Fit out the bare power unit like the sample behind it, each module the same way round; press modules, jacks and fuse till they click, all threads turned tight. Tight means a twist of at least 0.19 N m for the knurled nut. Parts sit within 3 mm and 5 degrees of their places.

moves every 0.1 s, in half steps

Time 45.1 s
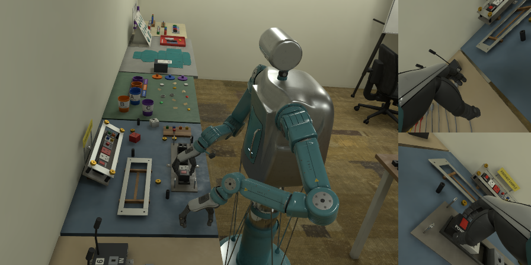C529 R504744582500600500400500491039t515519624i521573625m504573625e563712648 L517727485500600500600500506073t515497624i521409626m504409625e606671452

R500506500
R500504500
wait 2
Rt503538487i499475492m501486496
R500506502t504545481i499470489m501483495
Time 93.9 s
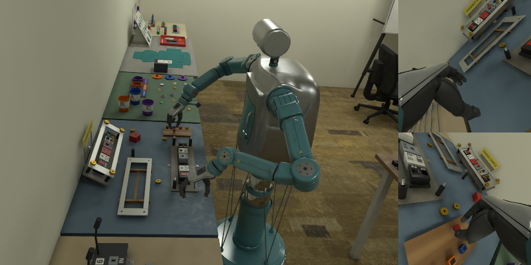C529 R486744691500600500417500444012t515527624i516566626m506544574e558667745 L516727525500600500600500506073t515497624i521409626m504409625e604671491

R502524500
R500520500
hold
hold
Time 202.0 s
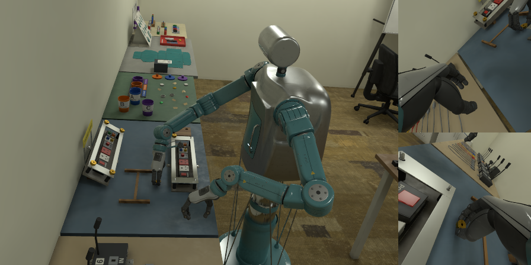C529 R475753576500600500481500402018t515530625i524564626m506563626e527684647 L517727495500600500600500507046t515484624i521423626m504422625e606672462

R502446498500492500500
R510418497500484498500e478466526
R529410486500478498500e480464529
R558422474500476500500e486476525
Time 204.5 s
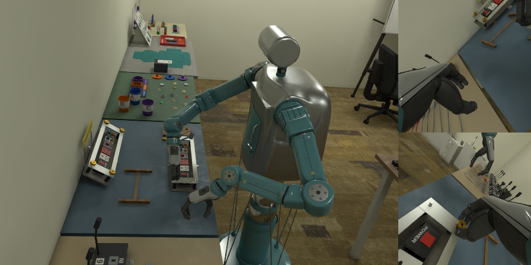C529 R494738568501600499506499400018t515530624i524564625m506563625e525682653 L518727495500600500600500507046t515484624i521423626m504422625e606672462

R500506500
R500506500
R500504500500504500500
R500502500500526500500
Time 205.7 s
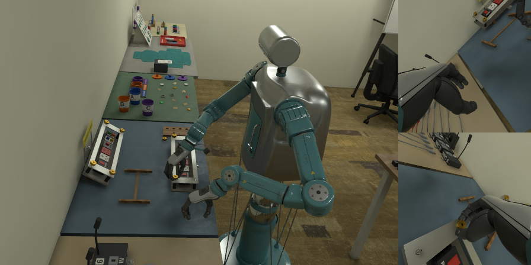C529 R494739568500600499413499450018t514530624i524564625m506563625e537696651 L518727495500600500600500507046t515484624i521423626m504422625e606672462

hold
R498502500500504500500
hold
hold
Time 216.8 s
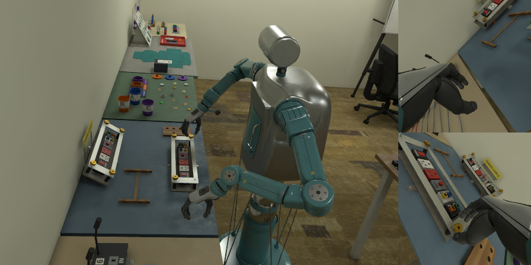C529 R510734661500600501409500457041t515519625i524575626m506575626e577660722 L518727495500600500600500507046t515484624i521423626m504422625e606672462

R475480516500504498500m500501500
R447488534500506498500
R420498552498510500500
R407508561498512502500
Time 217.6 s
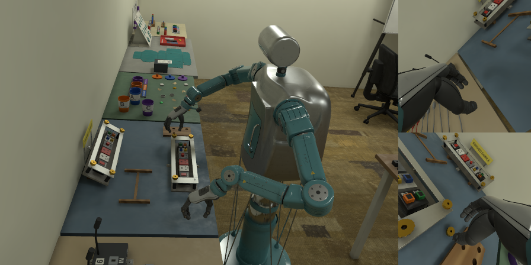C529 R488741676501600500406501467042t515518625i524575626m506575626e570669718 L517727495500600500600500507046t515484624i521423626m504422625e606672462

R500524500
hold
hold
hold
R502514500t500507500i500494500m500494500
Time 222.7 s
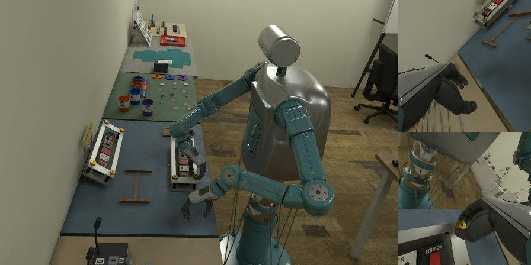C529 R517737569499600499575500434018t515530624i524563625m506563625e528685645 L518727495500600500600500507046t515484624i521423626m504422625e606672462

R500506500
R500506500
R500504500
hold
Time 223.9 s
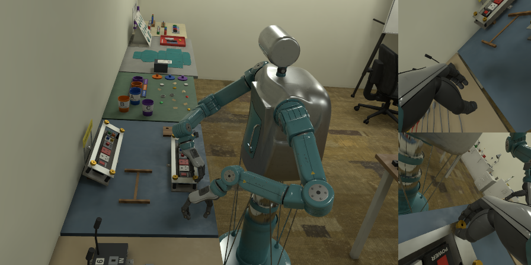C529 R517739569499600500556501417018t515530624i524563625m506563625e529687650 L518727495500600500600500507046t515484624i521423626m504422625e606672462

R498502500500592500500
R498502500500598500500
R500502500498598500500
R498502500498588500500
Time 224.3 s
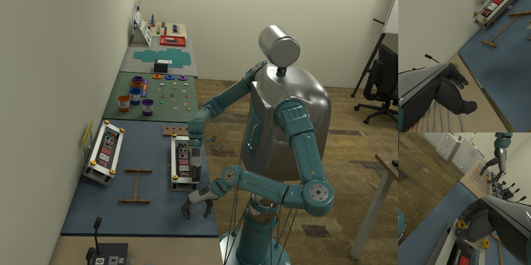C529 R517739569500600500491500400018t515530624i524563625m506563625e536694661 L518727495500600500600500507046t515484624i521423626m504422625e606672462

R498502500498572502500
R498502498500542502500
R498502498500516500500
hold
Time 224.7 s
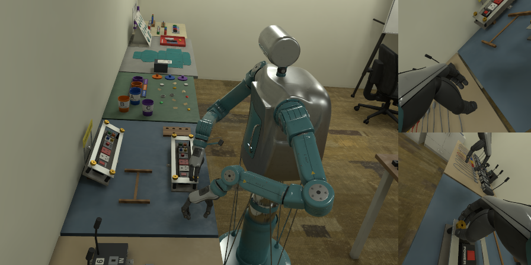C529 R517739569500600500465500406018t515529624i524562625m506562625e542699661 L518727495500600500600500507046t515484624i521423626m504422625e606672462

hold
R498500500t500506499i500498500m500498499 Lt500495501i500504500m500505500
Rt500501500i500500501m500500501 Lt500496500i500504499m500502500
R498500500t500499500i500501500m500501500 Lt500499500i500503500m500502500
Rt500498500i500502500m500502500 L500500504500502500500t500498500i500503500m500501500
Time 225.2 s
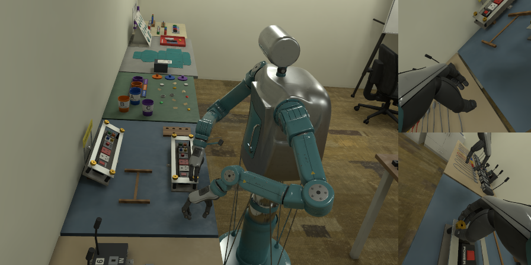C529 R517739569499600500466500406020t515528625i524563626m507563626e542699662 L518727495500600500600500507040t516481624i521426625m504425625e606672462

R500498500i500502499m500502499 L500502526500508500500t500495499i500504499m500503499
R500494500t500498500i500503500m500503500 L498504554500516500500t500499500i500501500m500501500
R500486500t500493500i500508500m500509500 L497506588500526500500i500499500m500501500
R500480500t500494500 L497510612500534500500
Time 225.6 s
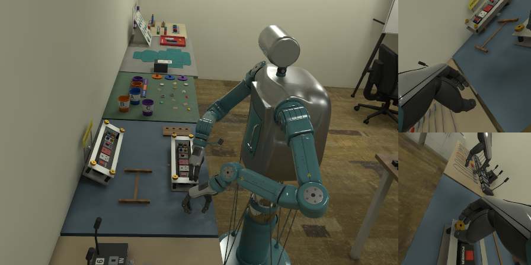C529 R516738569499600500466500406027t515525625i524567625m507567625e542699661 L517728506500600499600500496036t515479624i521428625m504427625e603677464

R500476500 L496510628500540500500t500501500
R500474506500498500500 L496510636502542500500
R498482532500492500500 L495510638502542500500
R495494568500486500500 L498510636502542500500
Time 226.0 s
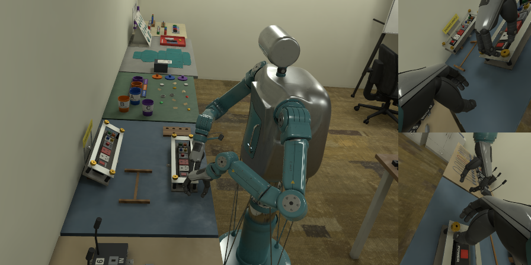C529 R516733572499600500468500405037t515521625i524572625m507573625e540697664 L517730533500600500594500467037t515480624i521427625m504427625e591692475

R492500604500480500500 L498510636500542500500
R491502624500474498500 L498512632500540500500
R490502634500472498500 L497514618502536500500
R489500638500470500500 L498518598502530498500
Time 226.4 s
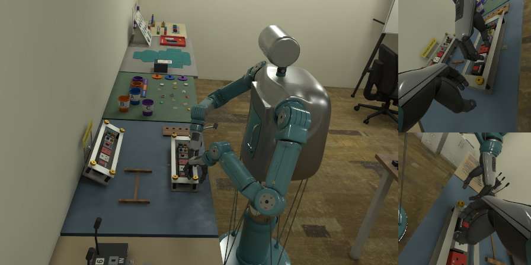C529 R515733596499600500485500401037t515521625i524572625m507573625e544690686 L516733561500600500581500441037t515480624i521427625m504427625e578702490

R489500638500470500500 L499528564500520498500
R489500638500470498500 L500534530
R490502636502472498500 L499528510502502500500
R490502636502472500500 L500516502
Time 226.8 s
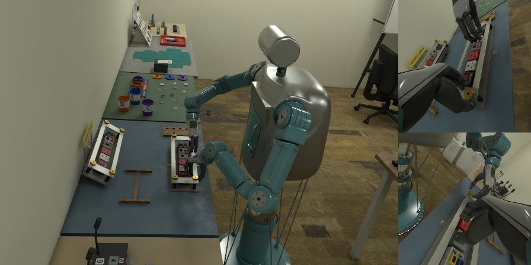C529 R513733625499600500505500400037t515521625i524572625m507573625e552678705 L516739569501600500575499434037t515480624i521427625m504427625e576705496

R492502636500470500500
R492502632500470498500
R491504618500474498500 L500500498
R492510600502478500500
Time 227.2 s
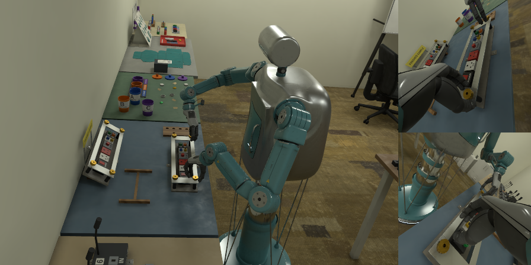C529 R511733652500600499525499403037t515521625i524572625m507573625e558670713 L516739570501600500575500434037t515480624i521427625m504427625e576705496

R495522566502486500500
R498532532502492500500
R499528510
R500516502
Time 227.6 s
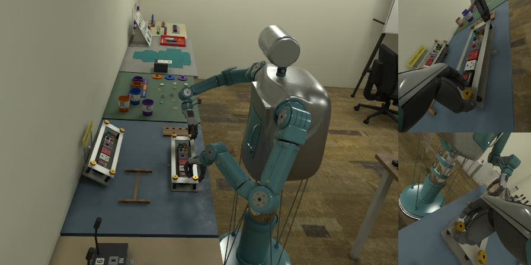C529 R511739661500600500532500405037t515521625i524572625m507573625e559670713 L516739569501600500575500434037t515480624i521427625m504427625e576705496

hold
hold
hold
R506494494492500497500 L492496501504500506500
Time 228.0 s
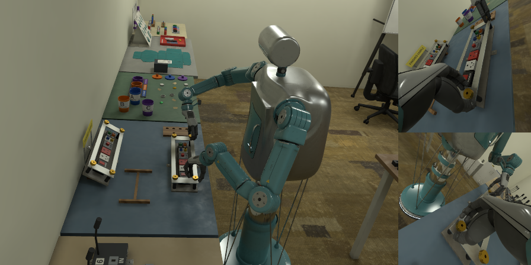C529 R511739661500600500532500405037t515521625i524572625m507573625e559670713 L516739569500600501575500434037t515480624i521427625m504427625e576705496

R515490487486500495500 L482492505509500513500
R526494476488500495500 L465492509507500511500
R533498462 L455496517
R520500445t501505499 L453498537t499494500
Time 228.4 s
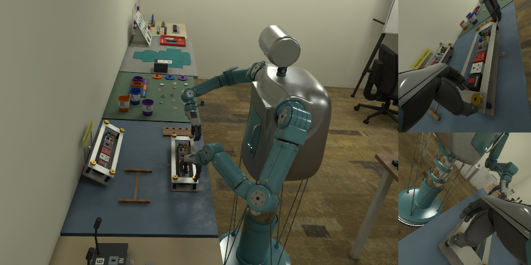C529 R516738656503600494532493405046t518512625i524572625m507573625e561670714 L509738572495600504575506434047t512489624i521427625m504427625e574705497

R499500438t499511499 L470498554t502488500
R463500461t496510499 L512500553t506488500
R442500496t495506499 L548500534
R460500527t499500500 L550500498t501500500
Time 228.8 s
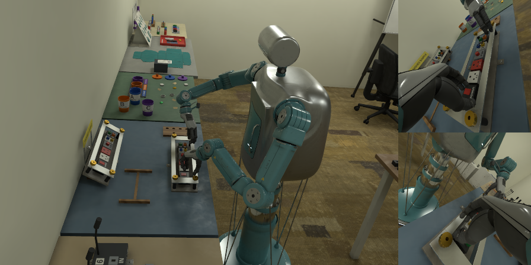C529 R509738650503600493532493406035t515523624i524572625m507573625e556674709 L513738580495600504575507434034t516476624i521427625m504427625e573708504

R491498543 L533500466t500503500
R518500548 L508500450
R533502537t501498500 L490500451
R543502509 L468500469t495503500
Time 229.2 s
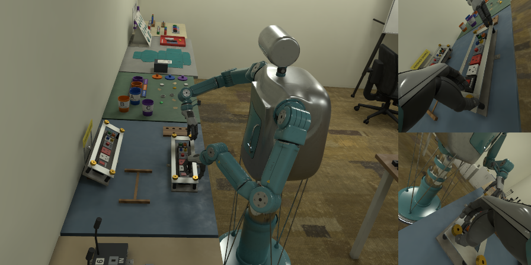C529 R512738659502600493532493406041t509517624i524572625m507573625e559672713 L514738572495600505575507434041t523483625i521427625m504427625e577706497

R542502475t508501501 L450500496t493500500
R524502448t508506500 L450500528t493494499
R499500438t503511500e479514482 L464498551t494485499
R463500459t498512499 L508498557t501482499
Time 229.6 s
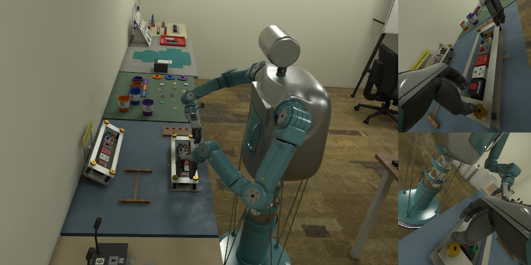C529 R515738649502600493532493405038t519519625i524572625m507573625e560672713 L507738577495600504575507434040t511482624i521427625m504427625e571706502

R444500496t496506499 L547500540t504488499
R462500525t497501500 L550500500t503498500
R491498541t497498500 L531500466t503503501
R518500548 L508500450
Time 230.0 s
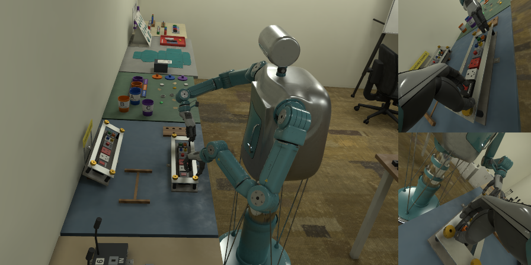C529 R509738655502600493532492406034t513524624i524572625m507573625e556673710 L515738576494600505575507434033t518475624i521427625m504427625e576707501

R533502539t500497500 L490502451
R543502509t505496501 L468502469t495505500
R542502475t509500501 L450500494t493502500
R524502448t508506500 L448500526t493495499
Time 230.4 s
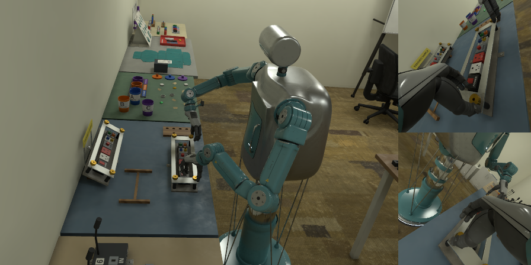C529 R516738656502600494532494405048t517510625i524572625m507573625e561670714 L510739572495600504575506435053t516495625i521427625m504427625e575705497

R501502438t504512499 L462498551t493485499
R465500459t498512499 L508498557t500481499
R442500494t496506499 L547500540t505486499
R460498525t497501500 L548498500t504496500
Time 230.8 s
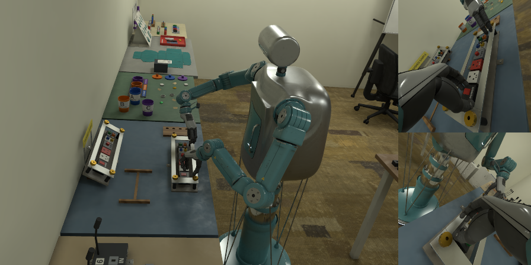C529 R509738650503600493532493406035t517523624i524572625m507573625e556675709 L513739580495600504575507434034t512476623i521427625m504427625e573707504

R493500542t497498500 L531500466t503502501
R518500548 L508500450t502504501
R533502539 L490502451
R543502509t505497501 L468502469t495505500
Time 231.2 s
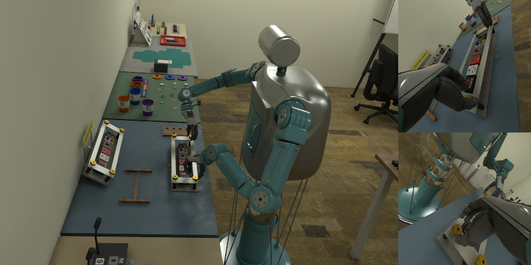C529 R512738659502600493532493406041t509517624i524572625m507573625e559672712 L514739572495600505575507434039t523482625i521427625m504427625e577706497

R542502475t508501501e515490513 L450502494t493503500
R524502448t508506500e496502498 L448500526t493496499
R499502438t504512500 L462498551t493486499
R463500459t498511499 L506496557t499482499
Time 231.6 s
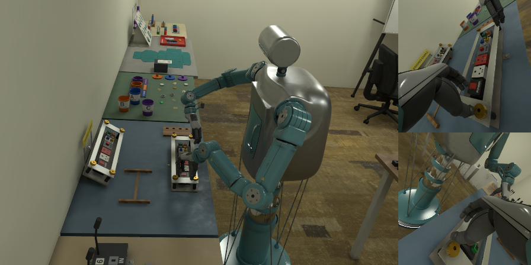C529 R515739649502600493532493405038t519520625i524572625m507573625e560672713 L507739577495600504575507434044t508486624i521427625m504427625e571706502

R444500496t496505499 L547498540t505484499
R462498525t497500500 L550500500t505491500
R493498542t497498500 L531500466t504499501
R519500546 L506500450t503503501
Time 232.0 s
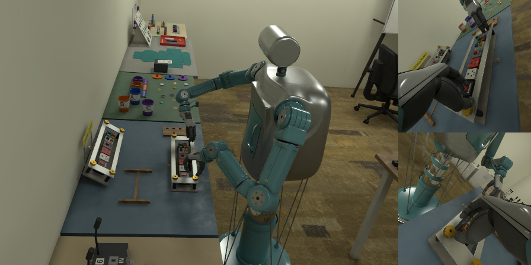C529 R509738655502600493532492406035t513523624i524572625m507573625e556674710 L515738576494600505575508434030t518473623i521427625m504427625e576707501

R533502539 L490502451t500507501
R543502509t505497501 L468504469t495508501
R544502475t508501500 L450502494t492507501
R524502446t508506500 L446500526t489498500
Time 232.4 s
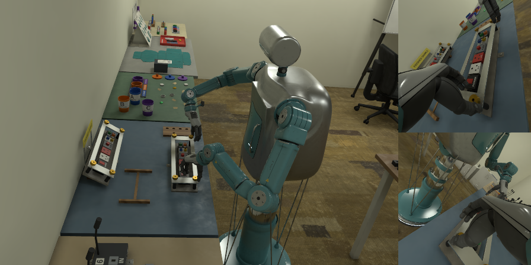C529 R517738656502600494532493405046t517512625i524572625m507573625e562671714 L510739572495600504575506435055t520498625i521427625m504427625e575705497

R499502438t504511499 L460498549t489487499
R463500461t499510499 L502498554t494482500
R444500496t497504500 L547498544t505480500
R462498525t496500500 L554500504t505487499
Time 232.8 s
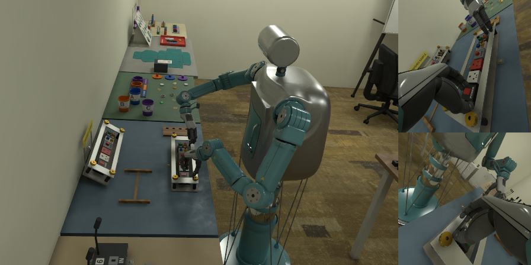C529 R509739650503600493532492406036t518522624i524572625m507573625e556675709 L513739580495600504575507434037t509479624i521427625m504427625e573707504

R493500542 L533500466t505491499e525492462
R516502547 L506500450t505500500
R533502539t501497500 L488502451t502508501
R543502509 L468502467t496513502
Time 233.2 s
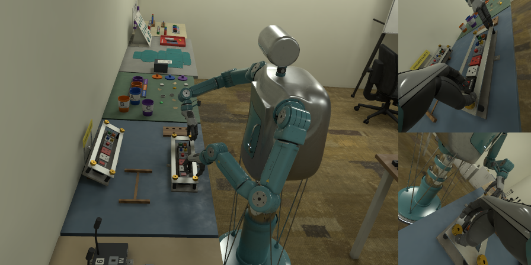C529 R512739659502600493532493406041t510517624i524572625m507573625e559672712 L514738573495600506575507434027t527469622i521427625m504427625e577705497

R544500475t508501501 L453504488t492515503
R524500446t507505500e496502498 L447504514t486514502
R499502436t503509500 L457506533t482510502
R463500459t499508499 L499508534t477505500
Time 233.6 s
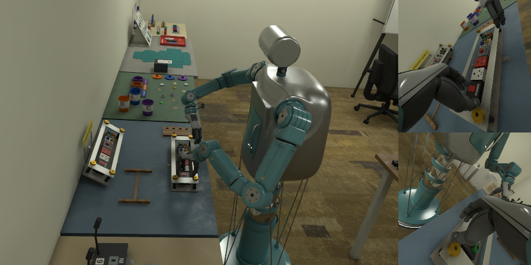C529 R515739649502600493532493406038t519520625i524572625m507573625e560672713 L507739578495600504576507435042t519484625i521427625m504427625e571706502

R442500494t497505500 L542504527t483503500
R462498525t497501500 L552500500t494499499
R493500544t498499500 L535502467t500501500
R519500546 L508502446t501501500
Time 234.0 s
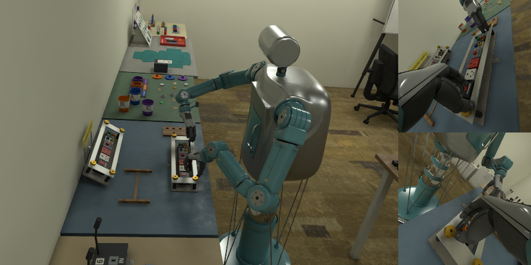C529 R509739655502600493532492406034t513524624i524572625m507573625e556674710 L516739576495600505575507434037t514479624i521427625m504427625e576707500

R533502537t501497500 L488502447t500502500
R543502509t505496501 L464500469
R544502477t509501501 L450498500t495497500
R528502448t508506500 L453498533t497493500
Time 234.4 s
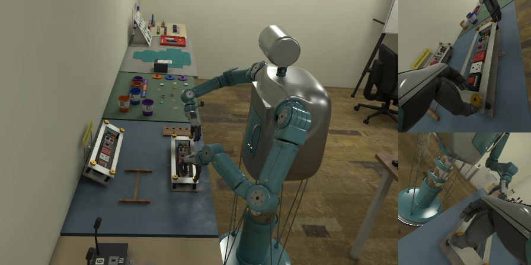C529 R516739656502600494532493405048t517510625i524572625m507573625e561671714 L509739572495600504575507435046t510489624i521427625m504427625e574705497

R503502436t504513499 L470498554t501489500
R465500459t498512499 L510500553t505489500
R442500494t496507499 L546500534t505494499
R460498525t497501500 L548500498t503499500
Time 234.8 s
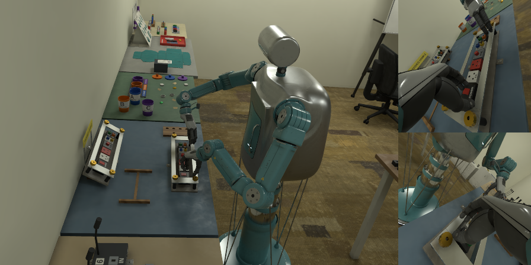C529 R509739650503600493532493406035t517523624i524572625m507573625e556675709 L513739580495600504575507434035t513477624i521427625m504427625e572707504

R493498544t497498500 L531500466t502502500
R518500548 L508500450
R533502539 L490500451t500503500
R543502509t505497501e526478524 L468500469
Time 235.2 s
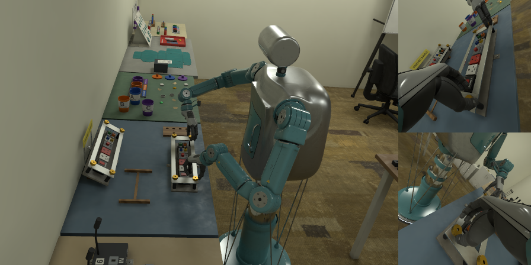C529 R512739659502600493532493406041t508517624i524572625m507573625e559673712 L514739572495600505575507434040t522482625i521427625m504427625e577705496

R546502479t509500501 L451500490t493501500
R540502471t509506500 L448498500t493494500
R533502483t507513500 L460498497t493486499
R511500517t502510499 L497498486t498486499
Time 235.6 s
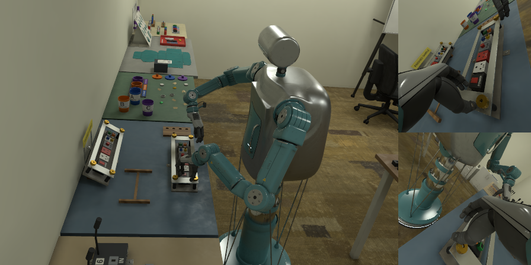C529 R519739655502600493532493406038t519520625i524572625m507573625e563670715 L506739571495600504575507434039t513481624i521427625m504427625e572704497

R487500539502500500500t498503500 L530500474500500500500t500495499
R463504533508500503500t497499500 L549504490494500496500t502500500
R451508514512500505500t497498500 L549508510491500489500
R464506503510500503500 L533506515
